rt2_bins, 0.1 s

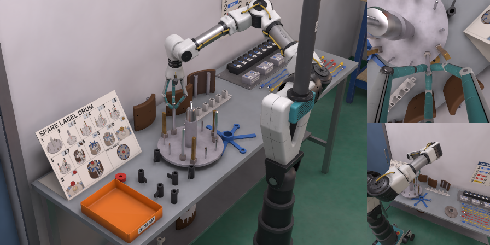R 599 -73 189, 2 2 -100, 98 22 3, 6, tips 0 -10 198, 8 5 200, -8 5 199. Base. Camera -708 1463 1463, 52 -64 -56, -77 -63 1

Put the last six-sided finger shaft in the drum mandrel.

0 128 128 126 128 128 128 221 128 128 128 128 128 128 128 128 128 128 128 128
